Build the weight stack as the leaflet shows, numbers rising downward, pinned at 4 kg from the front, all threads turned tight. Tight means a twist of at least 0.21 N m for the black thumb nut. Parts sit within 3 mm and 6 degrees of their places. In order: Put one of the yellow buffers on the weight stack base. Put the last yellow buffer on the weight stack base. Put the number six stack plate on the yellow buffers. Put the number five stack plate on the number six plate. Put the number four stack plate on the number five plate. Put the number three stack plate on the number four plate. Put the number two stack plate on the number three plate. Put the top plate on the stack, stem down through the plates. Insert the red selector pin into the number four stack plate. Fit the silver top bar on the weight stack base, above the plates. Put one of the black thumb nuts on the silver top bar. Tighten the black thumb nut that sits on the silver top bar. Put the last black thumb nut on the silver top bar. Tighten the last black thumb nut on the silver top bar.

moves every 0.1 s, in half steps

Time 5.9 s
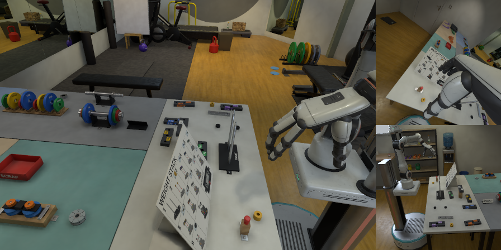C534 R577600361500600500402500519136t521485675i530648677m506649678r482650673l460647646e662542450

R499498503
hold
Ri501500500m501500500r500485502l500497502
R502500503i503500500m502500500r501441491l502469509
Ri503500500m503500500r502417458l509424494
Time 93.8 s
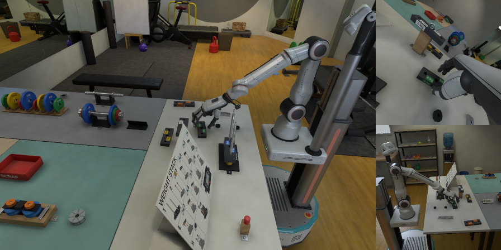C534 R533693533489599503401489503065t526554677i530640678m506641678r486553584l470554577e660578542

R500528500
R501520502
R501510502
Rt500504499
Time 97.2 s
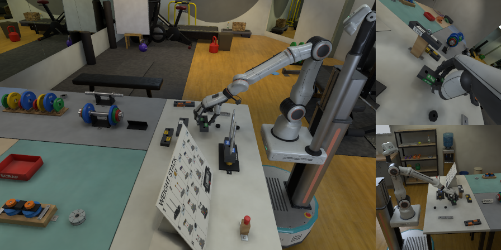C534 R533685533490599503401490503044t530557675i539622680m508622678r486553584l470554577e665578542

R507442480
R511426466497502499500
R514414453498502497500
R517408444498502497500
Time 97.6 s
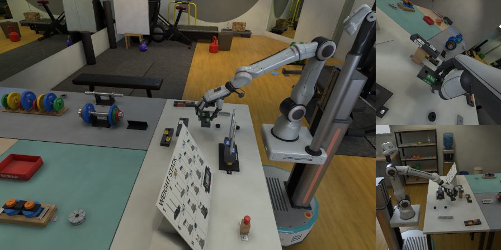C534 R535671526492600503400492504044t530557675i539622680m508622678r486553584l470554577e671579544

R517406442498502497500
R517412442500502496500
R520410438500502496500
R523412436499500494500
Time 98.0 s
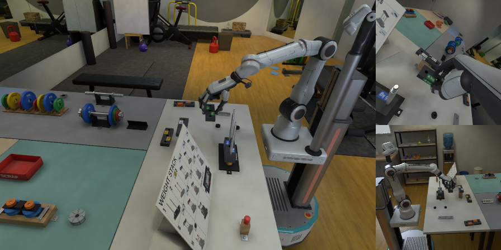C534 R539652512495600503400495507044t530557675i539622680m508622678r486553584l470554577e673579547

R523414436499500494500
R523418432500500496500
R527422430500500496500
R530426428
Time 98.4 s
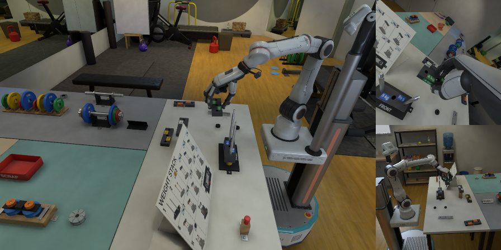C534 R545635497499600503400499507044t530557675i539622680m508622678r486553584l470554577e669579548

R535432427498502501500
R542438428496502505500
R545446430498502508500
R545458438500504509500
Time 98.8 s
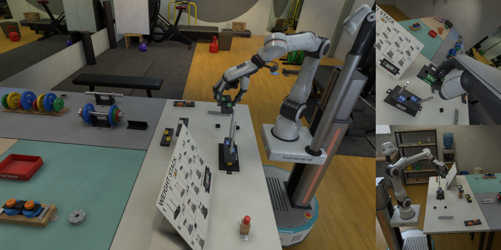C534 R553623481496600502401495509044t530557675i539622680m508622678r486553584l470554577e666579549

R532484459501504506500
R515506482
R505510497498500501500
hold
